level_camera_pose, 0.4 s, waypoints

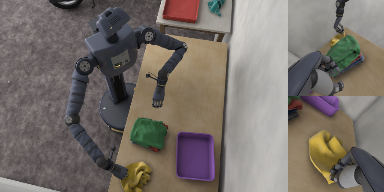R -167 1555 227, 6 100 -2, 92 -6 -40, 0, tips 15 37 125, 21 49 125, 3 52 126, -13 48 122, -27 49 110. L 44 1454 673, -7 97 -24, 26 25 93, 24, tips 15 -27 124, 21 -67 126, 4 -66 125, -13 -67 122, -27 -69 109. Base. Camera 2382, -2 89 45, 100 2 0
R458889307506600498592494460000t500500500i500500500m500500500r500500500l500500500 L511864418493597476526525593024t500500500i500500500m500500500r500500500l500500500 B500500500

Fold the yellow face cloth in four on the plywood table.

R459884307506600498591493459000t505537480i498479490m501489494r500501500l500501500 Lt500501500i499500500 B500500499
